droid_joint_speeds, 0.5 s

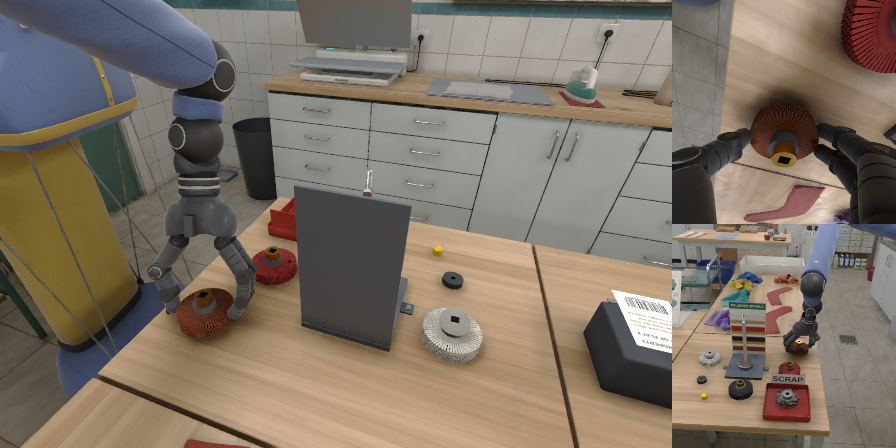R joints 106 40 -131 117 -77 -13 152, 657 -375 40, 7 -37 -93, 98 21 0, 82, tips 0 -54 177, 15 50 178, -15 51 178. Torso joints 700. Camera 951 -726 460, -18 82 -54, 98 22 1

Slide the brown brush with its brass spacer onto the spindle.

[0.28, -0.09, 0.01, 0.01, -0.07, 0.30, 0.00, 0.56, 0.000, 0.005, -0.002, 0.000, -0.005, 0.000, 0.000, -0.004, 0.000, -0.002]
